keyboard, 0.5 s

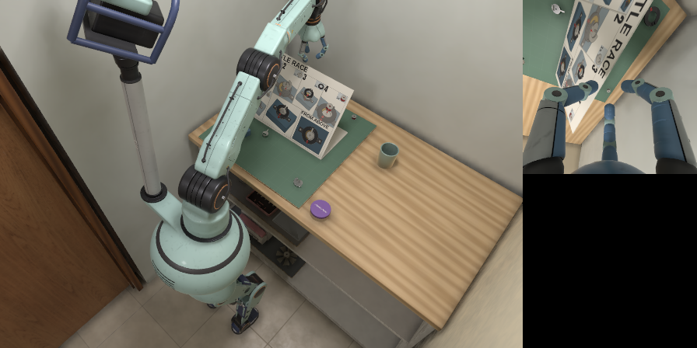R 181 957 1241, 7 99 8, 66 -10 75, 40, tips 0 -28 147, 24 13 147, -24 13 147. Base. Camera 1281, 0 81 59, 100 0 0

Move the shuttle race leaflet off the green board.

> f33 s1
